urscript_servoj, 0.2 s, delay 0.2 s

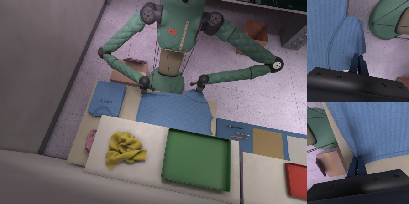R joints 25 48 -52 128 -130 100 -27, 507 -195 38, -3 0 -100, 100 0 -3, 4. L joints 75 68 -116 140 -126 71 -11, 398 285 51, -3 0 -100, -100 1 3, 4. Torso joints 739. Camera 1159 -47 1434, -38 -3 -93, -18 98 4
servoj([0.4413, 0.8354, -0.9142, 2.2393, -2.2608, 1.7488, -0.4687]) # right
rq_move(246) # right
servoj([1.3017, 1.1930, -2.0306, 2.4487, -2.1907, 1.2322, -0.1874]) # left
rq_move(246) # left
set_torso([0.739])

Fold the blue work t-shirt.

servoj([0.5157, 0.8328, -0.9319, 2.2103, -2.1342, 1.7936, -0.4556]) # right
rq_move(243) # right
servoj([1.4010, 1.1903, -1.9650, 2.4200, -1.9353, 1.2965, -0.2905]) # left
rq_move(242) # left
